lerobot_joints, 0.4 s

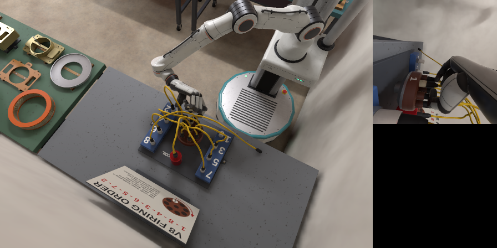R joints 49 65 62 -65 -130 30, 659 -288 147, 81 45 -38, -38 89 24, 12, tips 24 42 155, 25 90 156, 9 62 105, -14 56 92, -30 55 84. Torso joints 564. Base. Camera 1030 -115 1129, -32 -17 -93, -46 89 -1
{"j1.pos": 49.3, "j2.pos": 64.7, "j3.pos": 62.2, "j4.pos": -65.3, "j5.pos": -129.7, "j6.pos": 30.4, "grip.pos": 9, "thumb_x.pos": 24.3, "thumb_y.pos": 42.2, "thumb_z.pos": 154.5, "index_x.pos": 24.9, "index_y.pos": 89.9, "index_z.pos": 156.2, "middle_x.pos": 8.6, "middle_y.pos": 61.7, "middle_z.pos": 104.6, "ring_x.pos": -13.8, "ring_y.pos": 56.3, "ring_z.pos": 92.1, "little_x.pos": -30.1, "little_y.pos": 55.5, "little_z.pos": 84.3, "t1.pos": 564.1, "forward.pos": 0.0, "left.pos": 0.0, "turn_left.pos": 0.0}

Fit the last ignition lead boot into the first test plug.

{"j1.pos": 53.3, "j2.pos": 60.6, "j3.pos": 68.4, "j4.pos": -65.7, "j5.pos": -132.5, "j6.pos": 29.8, "grip.pos": 9, "thumb_x.pos": 24.1, "thumb_y.pos": 42.7, "thumb_z.pos": 154.8, "index_x.pos": 23.9, "index_y.pos": 90.9, "index_z.pos": 156.3, "middle_x.pos": 8.3, "middle_y.pos": 61.8, "middle_z.pos": 104.9, "ring_x.pos": -13.8, "ring_y.pos": 57.1, "ring_z.pos": 92.6, "little_x.pos": -29.5, "little_y.pos": 55.4, "little_z.pos": 84.6, "t1.pos": 564.1, "forward.pos": 0.0, "left.pos": 0.0, "turn_left.pos": 0.0}
